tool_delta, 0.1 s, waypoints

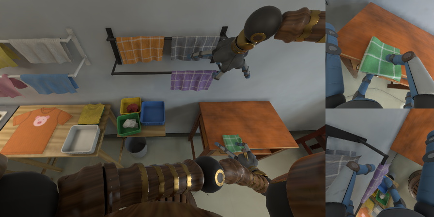R 263 395 524, -1 86 50, -33 47 -82, 44, tips 0 -31 179, 146 0 157, 0 32 179, -146 0 158. L 482 866 276, -1 58 82, 37 -76 54, 55, tips 0 37 179, 144 0 160, 0 -37 179, -146 0 157. Base. Head 0 54. Camera 860, 0 82 58, 100 0 0

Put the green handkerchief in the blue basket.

R500500500499501500501t500500500i501500499m500500500r500500500 L502499498500501500490t500496500i502500498m500505500r500500500 B500500500
